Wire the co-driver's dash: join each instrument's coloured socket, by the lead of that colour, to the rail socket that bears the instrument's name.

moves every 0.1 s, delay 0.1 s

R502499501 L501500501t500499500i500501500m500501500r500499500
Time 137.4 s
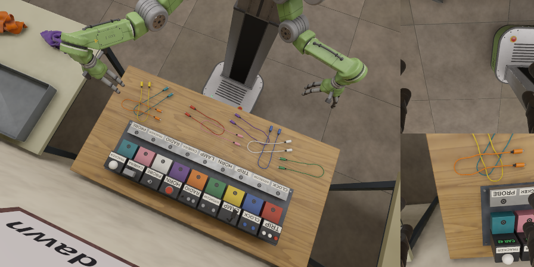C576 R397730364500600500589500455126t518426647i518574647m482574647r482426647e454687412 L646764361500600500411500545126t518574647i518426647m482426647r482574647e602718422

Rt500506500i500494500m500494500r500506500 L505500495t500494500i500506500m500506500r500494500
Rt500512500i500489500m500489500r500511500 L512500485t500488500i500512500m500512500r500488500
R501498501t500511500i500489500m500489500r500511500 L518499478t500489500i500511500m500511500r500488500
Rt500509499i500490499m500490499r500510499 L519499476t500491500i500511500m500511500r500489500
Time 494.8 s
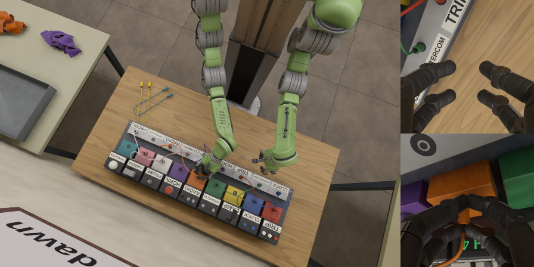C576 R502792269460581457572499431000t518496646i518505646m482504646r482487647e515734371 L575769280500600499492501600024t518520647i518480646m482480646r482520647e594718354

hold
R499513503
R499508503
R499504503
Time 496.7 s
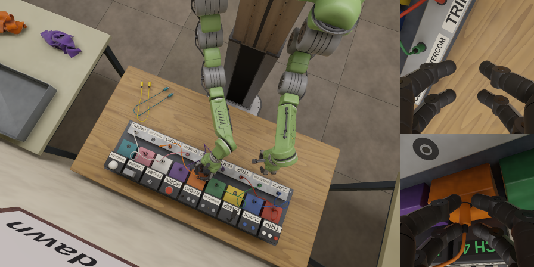C576 R502792269461582459572500431010t518487647i518513647m482514647r482486647e515735372 L575770280500600500492500600024t518520647i518480646m482480646r482520647e594718354

R505489507t500493500i500507500m500506500r500493499
R511479514t500494500
R516469519r500496500
R515465523501501499500e503502515
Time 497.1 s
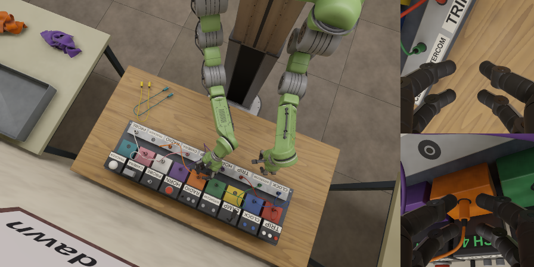C576 R504788272461582458573500431021t518481647i518518647m482518647r482481646e515735374 L575770280500600500492500600024t518520647i518480646m482480646r482520647e594718354

R503467530503504497500e499502514
R488474536506509495500
R475483538508512492500
R467490537509514491500
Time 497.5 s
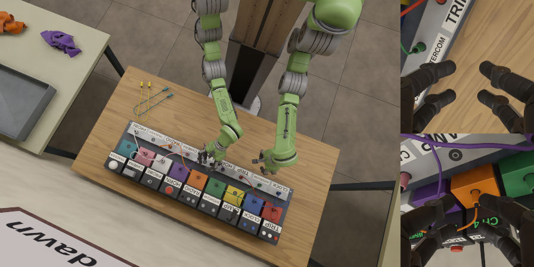C576 R506776283462585463569499427024t518480647i518520647m482520647r482480647e515736381 L575770280500600500492500600024t518520647i518480646m482480646r482520647e594718354

R463494536508514490500
R462495536508515490500
R461496537508515489500
R461496536507515489500
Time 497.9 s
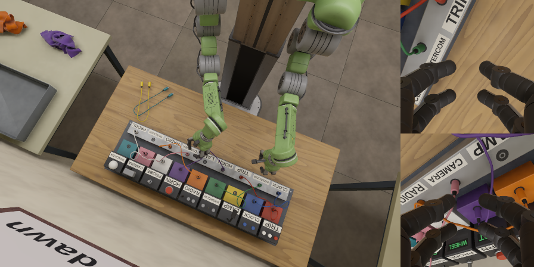C576 R493773298469593479554499416024t518480647i518520647m482520647r482480647e509734386 L575770280500600500492500600024t518520647i518480646m482480646r482520647e594718354

R461496536506514488500
R461496536506514488500
R461497536505514488500
R461497536505515488500
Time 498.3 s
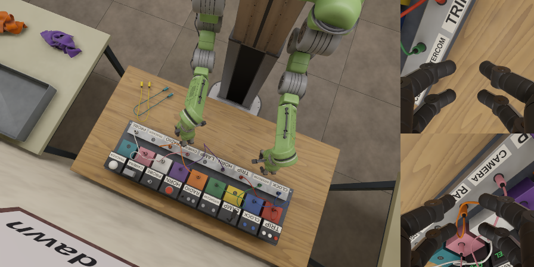C576 R477771313483598492536499407024t518480647i518520647m482520647r482480647e503731390 L575770280500600500492500600024t518520647i518480646m482480646r482520647e594718354

R461496536504515488500
R461496536503514488500
R461497535503514488500
R462497534502514488500
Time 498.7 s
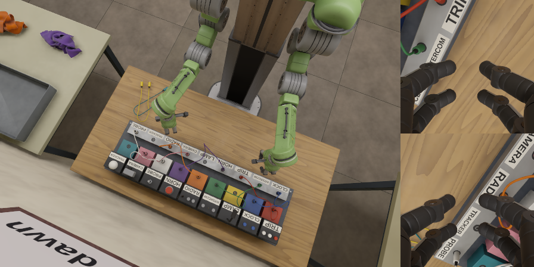C576 R462770328500600499516499401024t518480647i518520647m482520647r482480647e497727394 L575770280500600500492500600024t518520647i518480646m482480646r482520647e594718354

R465496532501514488500
R468497530501513488500
R472497526500513488500
R476497521499514488500
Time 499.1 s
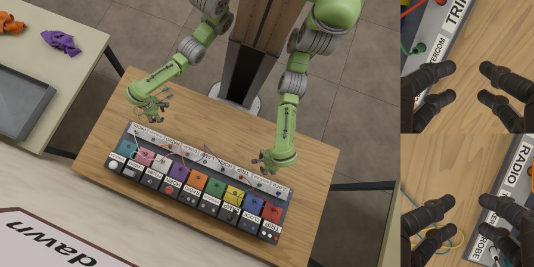C576 R448769341518598499496500400024t518480647i518520647m482520647r482480647e490721395 L575770280500600500492500600024t518520647i518480646m482480646r482520647e594718354

R481497517499513490500
R485498513499510492500e485486501 Le500501499
R492498508499506495500
hold
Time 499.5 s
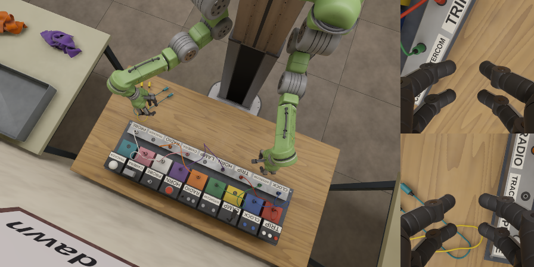C576 R439768348532594493479500402024t518480647i518520647m482520647r482480647e482715396 L575769280500600500492500600024t518520647i518480646m482480646r482520647e594718354

hold
hold
hold
hold
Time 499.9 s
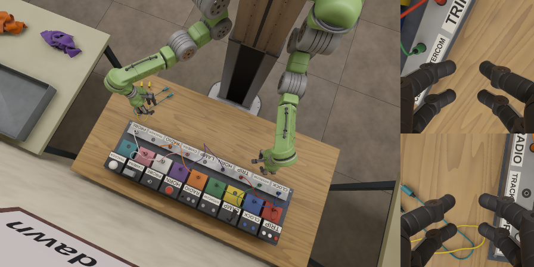C576 R439768348534594492476500403024t518480647i518520647m482520647r482480647e482714396 L575770280500600500492500600024t518520647i518480646m482480646r482520647e594718354

B500497500
B500491500
B500481500
B500470500
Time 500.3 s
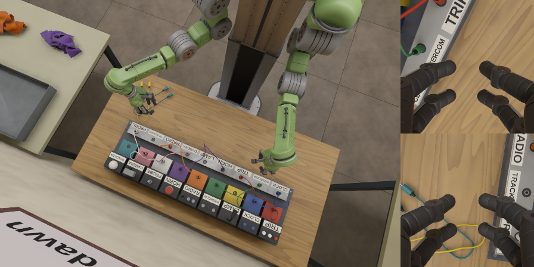C576 R438768349533594492476500403024t518480647i518520647m482520647r482480647e480714397 L574770280499600500492500600024t518520647i518480646m482480646r482520647e592718355

B500459501
B500452501
B500445501
B500441500
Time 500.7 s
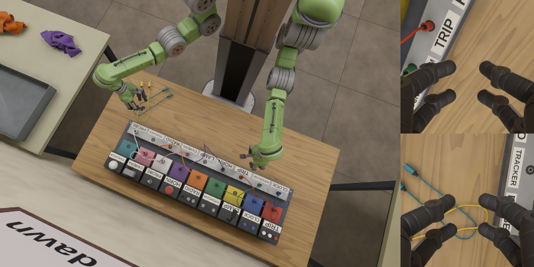C576 R424768355533594492477500403024t518480647i518520647m482520647r482480647e466714403 L561770287500600500492500600024t518520647i518480646m482480646r482520647e579718361

B500438501
B500437501
B500437501
B500439501
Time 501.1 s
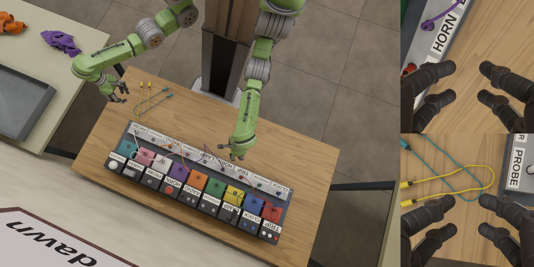C576 R401768365534594492477500403024t518480647i518520647m482520647r482480647e444714413 L537770297500600500492500600024t518520647i518480646m482480646r482520647e556718371

R500500501 B500444501
B500451501
B500458500
B500467500
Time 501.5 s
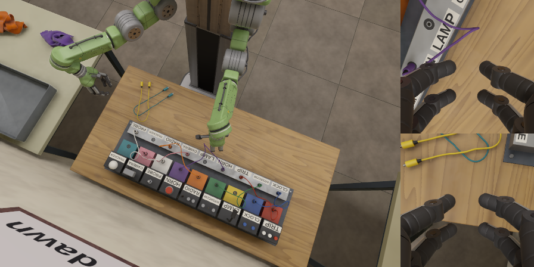C576 R378768374534594492477500403024t518480647i518520647m482520647r482480647e422714422 L515769307500600499492501600024t518520647i518480646m482480646r482520647e534718381

B500477500
B501488501
hold
hold
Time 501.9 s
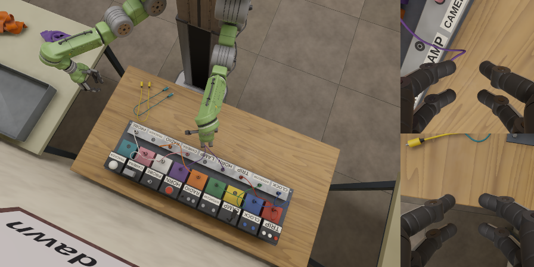C576 R369768378534594492477500403024t518480647i518520647m482520647r482480647e413714426 L506769311500600499492501600024t518520647i518480646m482480646r482520647e525719385

hold
hold
hold
hold
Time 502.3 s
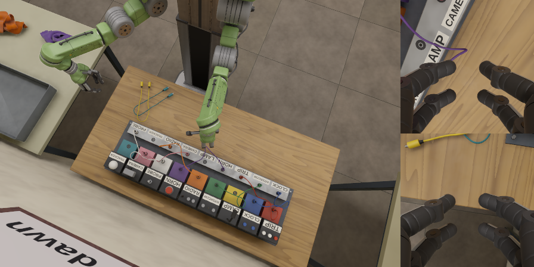C576 R370768377533594493477500403024t518480647i518520647m482520647r482480647e412714426 L507770310500600500491500600024t518520647i518480646m482480646r482520647e525718385

hold
hold
hold
L489502505500505503500
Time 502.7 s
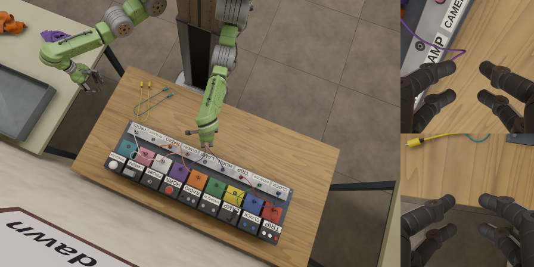C576 R369768378534594492477500403024t518480647i518520647m482520647r482480647e412714426 L506769310500600500492500600024t518520647i518480646m482480646r482520647e525718385

L475504510500511506500e498507505
L464506515500515508500
L459506517500517509500
L458506521501518509500
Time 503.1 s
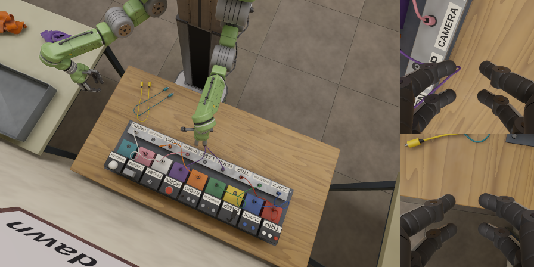C576 R370768377534594492477500403024t518480647i518520647m482520647r482480647e412714426 L498771313493600500504500600024t518520647i518480646m482480646r482520647e524721387

L460508525502517509500
L463508529503517510500
L466507532503517510500
L469507536504517509500
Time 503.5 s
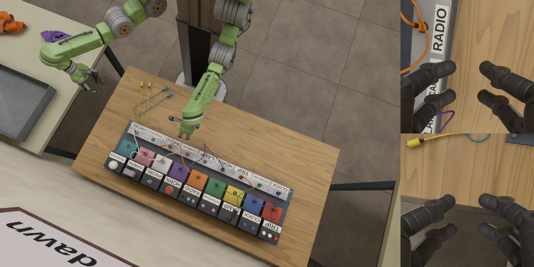C576 R370768377534594492477500403024t518480647i518520647m482520647r482480647e412714426 L480774323482598505529500596024t518520647i518480646m482480646r482520647e523722390

L471507539504517509500
L472507540505518509500
L472507540505518509500
L473507539506517508500
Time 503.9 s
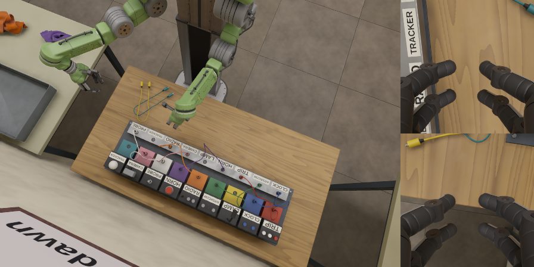C576 R370768377534594492477500403024t518480647i518520647m482520647r482480647e412714426 L467777339472595516551500586024t518520647i518480646m482480646r482520647e524724395

L473508539507517508500
L473507539507517507500
L473507539507517507500
L473507539507517507500
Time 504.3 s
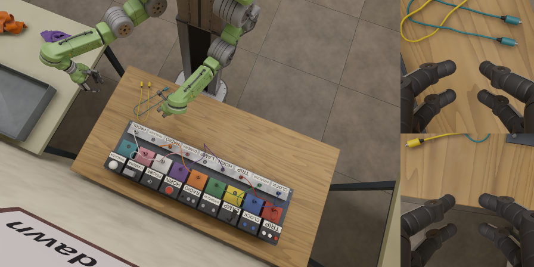C576 R370768377534594492477500403024t518480647i518520647m482520647r482480647e412714426 L456780355469590531571500571024t518520647i518480646m482480646r482520647e523725396

L473507538508517506500
L473507538508517505500
L472507537508517505500
L472507537509517505500
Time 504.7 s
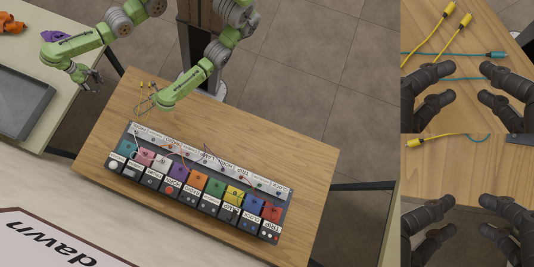C576 R370768377534594492477500403024t518480647i518520647m482520647r482480647e412714426 L444783372472583548586500551024t518520647i518480646m482480646r482520647e518726394

L473508537509517504500
L474509534509517504500
L475512531509517503500
L480515524509517502500
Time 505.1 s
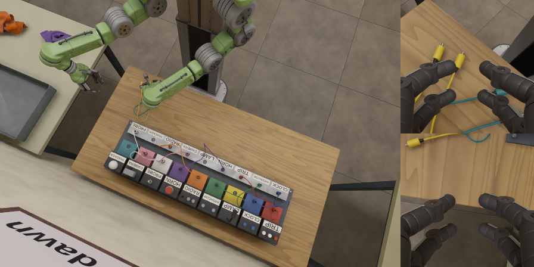C576 R370768377534594492477500403024t518480647i518520647m482520647r482480647e412714426 L433787387481575564596500529024t518520647i518480646m482480646r482520647e508727390

L485518517509517502500
L491518510508515502500
L495516505507512501500
L499509502504507501500
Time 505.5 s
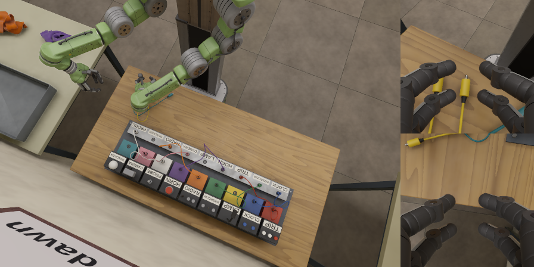C576 R369768377534594492477500403024t518480647i518520647m482520647r482480647e412714426 L426793395496565576600500505024t518520647i518480646m482480646r482520647e492726384

hold
L502500500499500500500
L502499500499500500500
L501499501
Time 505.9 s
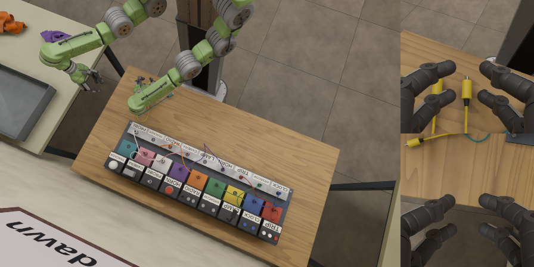C576 R370768377534594492477500403024t518480647i518520647m482520647r482480647e413714426 L426796396501563578600500498024t518520647i518480646m482480646r482520647e487726381

L500500500t500497500i500502500m500502500r500496500
L501507500t500497499i500504499m500504499r500495498
L501513500t500489496i500516495m500516495r500483494
L502516501t500499500i500500501m500501500r500499500
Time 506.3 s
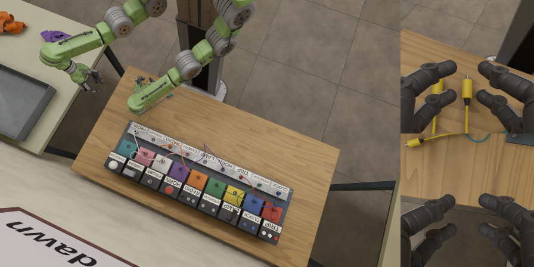C576 R370768377534594492477500403024t518480647i518520647m482520647r482480647e412714426 L426797396501563578600500498020t518518646i518482646m482481646r482517647e487726381

L501514501t500493498i500508497m500509497r500491497
L502512501t500504502i500494503m500495503r500507503
L502509501m500496502
L501505500i500495502
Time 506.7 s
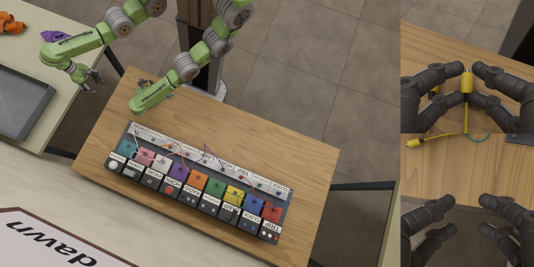C576 R370768377534594492477500403024t518480647i518520647m482520647r482480647e412714426 L426803396501563578600500498007t518512645i518489644m482489644r482510644e485727380

hold
hold
Lt500498500i500503500m500502500r500498500
Lt500496500i500505500m500504500r500496500
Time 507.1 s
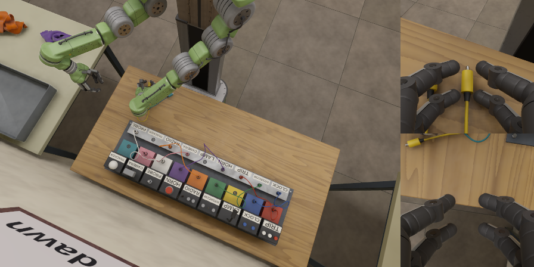C576 R370768378534594492477500403024t518480647i518520647m482520647r482480647e412714426 L426804396501563578600500498016t518516646i518484646m482485646r482515646e484728380

Lt500495500
Lt500496500i500505500m500505500r500495500
Lt500496500i500505500m500504500r500494500
Lt500496500i500505500m500505500
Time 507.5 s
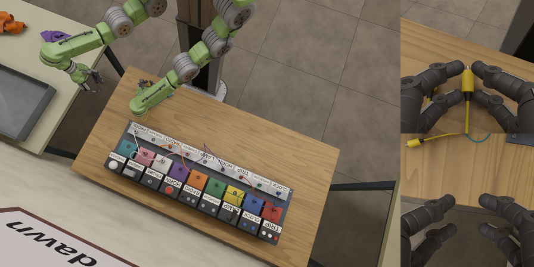C576 R370768377534594492477500403024t518480647i518520647m482520647r482480647e412714426 L426804396501563578600500498005t518511646i518490647m482489646r482514647e484728380

Lt500496500i500505500m500505500r500493499
Lt500496500i500504500m500505500r500492499
Lt500498499i500503498m500504498r500493497
Lt500495498i500508496m500509496r500488495
Lt500498498i500505497m500505497r500492496
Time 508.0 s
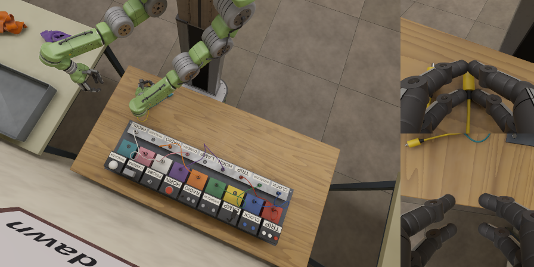C576 R370768377534594492477500403024t518480647i518520647m482520647r482480647e412714426 L426804396501563578600500498000t518507647i518494647m482492647r482513648e484728380

Lt500498499i500504498m500504498r500493497
L501499501t500493497i500511495m500511495r500486494
L502493501t500491496i500513494m500514493r500483493
L502485501499500500500t500490496i500514493m500515493r500482493
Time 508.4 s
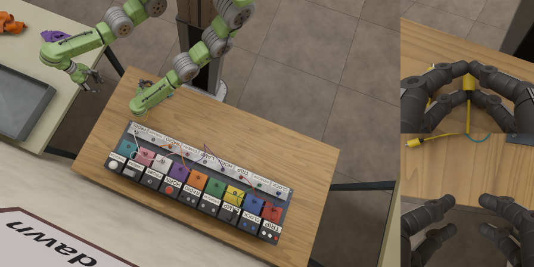C576 R370768378534594492477500403024t518480647i518520647m482520647r482480647e412714426 L426804396501563578600500498000t518507646i518495646m482493646r482512647e484728380

L502480502494500500500t500490495i500515492m500517492r500482492e514500511
L501478504488501501500t500489495i500517492m500518491r500481491e518503517
L502477505484501501500t500488494i500518491m500519490r500480490
L502477505483500500500i500519490m500521489r500478489
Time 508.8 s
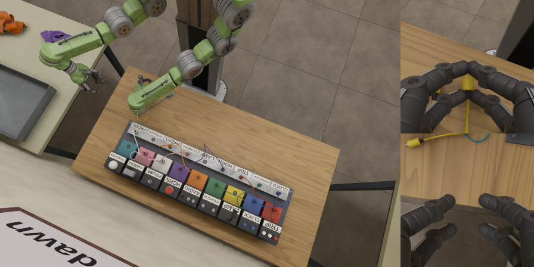C576 R369768377534594492477500403024t518480647i518520647m482520647r482480647e412714426 L426798396501569572600500498000t518506646i518495646m482493647r482510647e490728384

L501478504483500500500t500487493i500520489m500522488r500477488
L500480503486500500500t500486492i500521488m500523487r500476487
L501487502492500500500t500485492i500522488m500524487r500475487
L501495501497500500500t500484492i500523487m500525486r500474486
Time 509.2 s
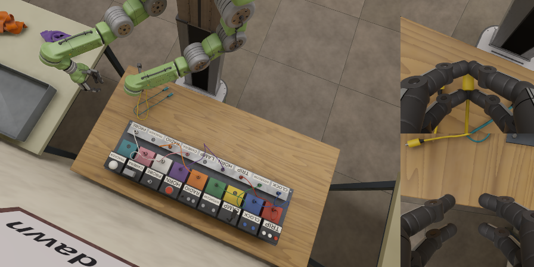C576 R370768378534594492477500403024t518480647i518520647m482520647r482480647e412714426 L426789397501584554600500498000t518506646i518495646m482493647r482510647e497727392

Lt500484491i500524486m500526485r500472485
L501499501t500483491i500526485m500528484r500471484
Lt500482490i500527484m500529483r500470483
L501497501500499500500i500528483m500530482r500469482
